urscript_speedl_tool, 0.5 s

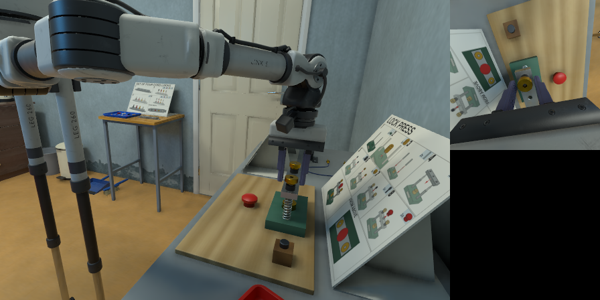R 156 211 495, 0 100 0, -93 0 36, 36. Base. Camera 352, 1 29 96, 100 -4 0

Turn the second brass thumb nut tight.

speedl(in_tool([0.001, 0.000, -0.001, -0.01, 0.00, -2.19]), a=5)
rq_move(171)
set_base([0.000, 0.000, 0.000])
